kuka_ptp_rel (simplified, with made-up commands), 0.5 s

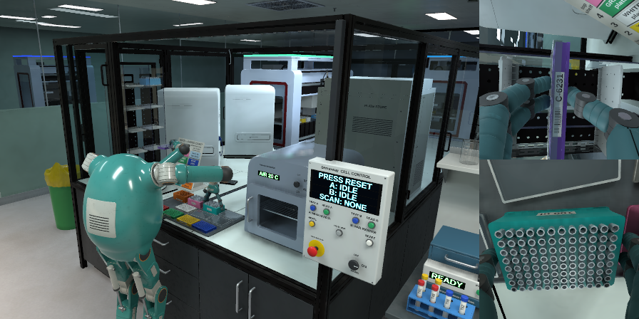R joints 71 59 -71 89 83 -77 -27, 497 -266 45, 1 0 -100, 33 94 1, 126, tips 0 -75 145, 12 74 146, -12 74 146. L joints 72 -11 -12 67 -69 -98 58, 627 110 373, 63 76 -13, -5 -13 -99, 11, tips 0 14 145, 12 -15 146, -12 -15 146. Torso joints 486. Base. Camera -1442 -1201 938, 90 35 -26, 37 -93 1

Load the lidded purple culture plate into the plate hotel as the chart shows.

L: PTP_REL {A1 -2.38, A2 4.09, A3 1.91, A4 4.17, A5 2.04, A6 3.30, A7 -2.74}
L: GRIP(0.2)
